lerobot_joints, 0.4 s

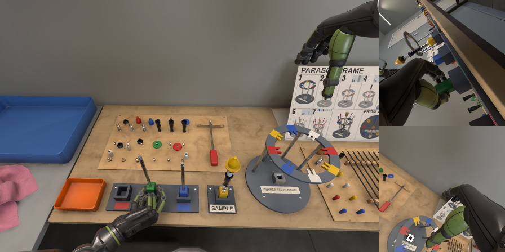R joints 108 63 -69 119 -96 98 -125, 422 -253 412, 0 0 -100, 100 0 0, 96, tips 15 -12 123, 21 106 124, 4 106 125, -13 107 122, -28 104 102. L joints 18 62 -90 125 -88 -41 35, 320 118 62, 98 -7 -17, 8 100 0, 21, tips 14 -30 124, 23 -65 125, 6 -66 125, -10 -43 56, -22 -42 51. Torso joints 419. Base. Head 0 49. Camera 99 -1 619, 66 0 -75, 0 -100 0
{"right_j1.pos": 107.7, "right_j2.pos": 62.7, "right_j3.pos": -68.8, "right_j4.pos": 119.3, "right_j5.pos": -95.7, "right_j6.pos": 97.7, "right_j7.pos": -125.3, "right_grip.pos": 100, "right_thumb_x.pos": 14.9, "right_thumb_y.pos": -12.0, "right_thumb_z.pos": 123.1, "right_index_x.pos": 21.1, "right_index_y.pos": 105.7, "right_index_z.pos": 124.2, "right_middle_x.pos": 3.9, "right_middle_y.pos": 106.3, "right_middle_z.pos": 125.3, "right_ring_x.pos": -12.6, "right_ring_y.pos": 106.7, "right_ring_z.pos": 121.6, "right_little_x.pos": -28.2, "right_little_y.pos": 104.4, "right_little_z.pos": 102.2, "left_j1.pos": 18.1, "left_j2.pos": 62.0, "left_j3.pos": -89.9, "left_j4.pos": 125.4, "left_j5.pos": -87.6, "left_j6.pos": -41.2, "left_j7.pos": 35.5, "left_grip.pos": 22, "left_thumb_x.pos": 13.9, "left_thumb_y.pos": -29.7, "left_thumb_z.pos": 123.7, "left_index_x.pos": 22.8, "left_index_y.pos": -65.4, "left_index_z.pos": 125.0, "left_middle_x.pos": 5.8, "left_middle_y.pos": -65.5, "left_middle_z.pos": 124.8, "left_ring_x.pos": -10.1, "left_ring_y.pos": -43.4, "left_ring_z.pos": 55.8, "left_little_x.pos": -21.9, "left_little_y.pos": -41.6, "left_little_z.pos": 51.0, "t1.pos": 419.0, "forward.pos": 0.0, "left.pos": 0.0, "turn_left.pos": 0.0, "pan.pos": -0.1, "tilt.pos": 48.7}

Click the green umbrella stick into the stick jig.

{"right_j1.pos": 107.7, "right_j2.pos": 62.7, "right_j3.pos": -68.8, "right_j4.pos": 119.3, "right_j5.pos": -95.7, "right_j6.pos": 97.7, "right_j7.pos": -125.3, "right_grip.pos": 100, "right_thumb_x.pos": 14.9, "right_thumb_y.pos": -12.0, "right_thumb_z.pos": 123.1, "right_index_x.pos": 21.1, "right_index_y.pos": 105.6, "right_index_z.pos": 124.3, "right_middle_x.pos": 3.9, "right_middle_y.pos": 106.3, "right_middle_z.pos": 125.3, "right_ring_x.pos": -12.6, "right_ring_y.pos": 106.7, "right_ring_z.pos": 121.6, "right_little_x.pos": -28.2, "right_little_y.pos": 104.3, "right_little_z.pos": 102.2, "left_j1.pos": 18.0, "left_j2.pos": 61.6, "left_j3.pos": -90.0, "left_j4.pos": 124.3, "left_j5.pos": -88.2, "left_j6.pos": -41.1, "left_j7.pos": 36.3, "left_grip.pos": 21, "left_thumb_x.pos": 14.1, "left_thumb_y.pos": -28.7, "left_thumb_z.pos": 123.6, "left_index_x.pos": 22.9, "left_index_y.pos": -66.6, "left_index_z.pos": 125.1, "left_middle_x.pos": 5.8, "left_middle_y.pos": -67.0, "left_middle_z.pos": 125.0, "left_ring_x.pos": -10.3, "left_ring_y.pos": -43.7, "left_ring_z.pos": 55.6, "left_little_x.pos": -21.2, "left_little_y.pos": -40.8, "left_little_z.pos": 51.9, "t1.pos": 418.9, "forward.pos": 0.0, "left.pos": 0.1, "turn_left.pos": 0.0, "pan.pos": -0.1, "tilt.pos": 48.7}
